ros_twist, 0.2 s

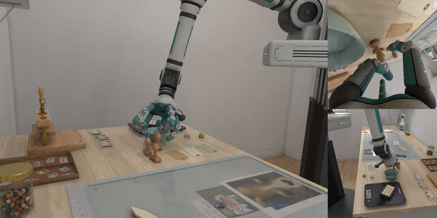R 489 299 53, -6 68 -73, -6 73 68, 132, tips 0 25 108, 35 -12 147, 58 80 142, -58 80 142, -35 -11 147. Camera 218 1074 294, 31 -93 -18, -95 -32 3

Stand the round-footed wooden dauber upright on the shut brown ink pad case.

twist: {linear: {x: -0.003, y: 0.002, z: -0.006}, angular: {x: 0.00, y: 0.00, z: 0.00}}
gripper: {position: 0.132}
thumb: {thumb_x: 0.000, thumb_y: 0.000, thumb_z: 0.000}
index: {index_x: 0.000, index_y: 0.000, index_z: 0.000}
middle: {middle_x: 0.000, middle_y: 0.000, middle_z: 0.000}
ring: {ring_x: 0.000, ring_y: 0.000, ring_z: 0.000}
little: {little_x: 0.000, little_y: 0.000, little_z: 0.000}
